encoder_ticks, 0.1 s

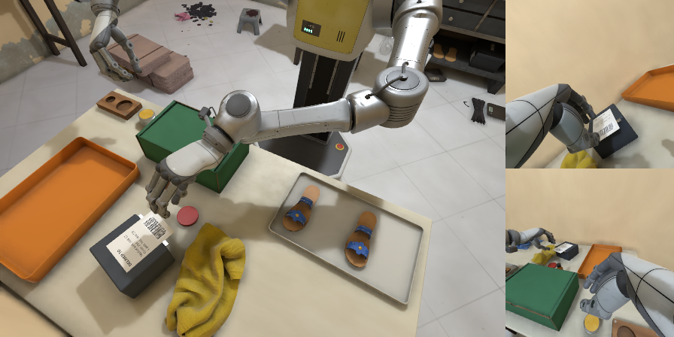R joints 45 87 -38 89 -64 50 -162, 635 -367 180, 0 58 -82, 100 0 0, 20, tips 16 33 134, 25 69 135, 6 69 135, -11 69 131. L joints 82 25 -80 69 16 -45 83, 882 -65 130, 53 -13 -84, -81 22 -54, 26, tips 15 -29 134, 25 -72 135, 6 -72 135, -12 -73 131. Torso joints 575. Base. Camera 1038 203 619, -52 -26 -81, -47 88 2
2563,3036,1612,3061,1318,2616,202,20,16,33,134,25,69,135,6,69,135,-11,69,131,2981,2330,1136,2832,2234,1539,2997,26,15,-29,134,25,-72,135,6,-72,135,-12,-73,131,575,0,0,2048

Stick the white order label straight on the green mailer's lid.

2563,3035,1611,3061,1318,2617,202,19,15,33,134,25,69,136,6,68,135,-11,69,131,2979,2324,1136,2820,2231,1546,2998,26,15,-30,134,25,-72,135,6,-72,135,-12,-73,131,575,0,0,2048
